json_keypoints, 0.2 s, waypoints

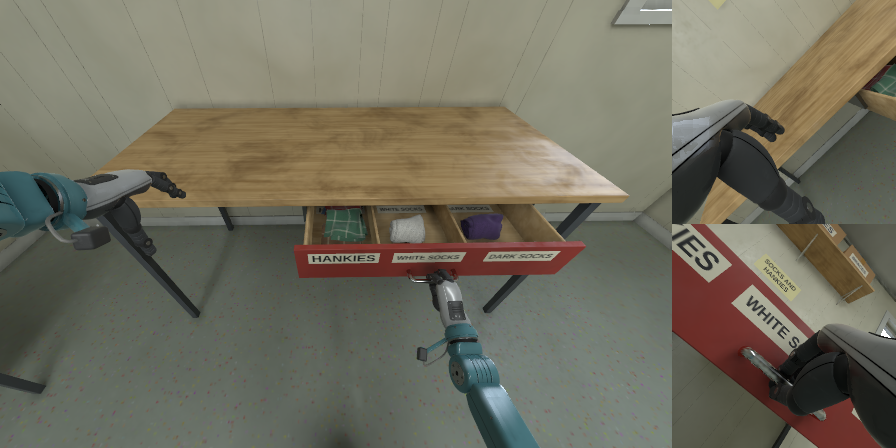R 561 -254 669, 87 1 -50, 50 1 87, 0, tips 15 43 123, 21 49 123, 4 47 122. L 519 302 932, 26 -3 -97, -96 8 -26, 96, tips 15 10 123, 21 -104 125, 4 -105 125. Base. Head 0 45. Camera 212 0 1226, 71 0 -71, 0 -100 0
{"right": {"points": [457.6, -255.9, 729.4, 556.5, -254.5, 660.7, 566.5, -254.4, 678.0], "thumb": [14.9, 42.6, 122.5], "index": [20.7, 49.4, 123.3], "middle": [4.1, 47.3, 121.6]}, "left": {"points": [487.3, 305.1, 1047.8, 462.8, 306.6, 916.8, 574.4, 297.4, 947.2], "thumb": [15.2, 10.4, 123.4], "index": [21.1, -104.5, 124.7], "middle": [4.1, -104.9, 125.2]}, "base": [0.0, 0.0, 0.000], "head": [-0.002, 0.784]}

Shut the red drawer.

{"right": {"points": [481.8, -256.0, 732.8, 580.4, -254.5, 663.6, 590.5, -254.4, 680.9], "thumb": [21.9, 75.5, 103.6], "index": [19.0, 31.8, 113.8], "middle": [5.1, 43.4, 118.9]}, "left": {"points": [486.8, 305.3, 1048.0, 462.4, 306.8, 917.0, 573.8, 297.6, 947.4], "thumb": [15.1, 10.7, 123.3], "index": [21.1, -103.6, 125.6], "middle": [4.1, -104.6, 124.6]}, "base": [0.0, -0.2, 0.000]}
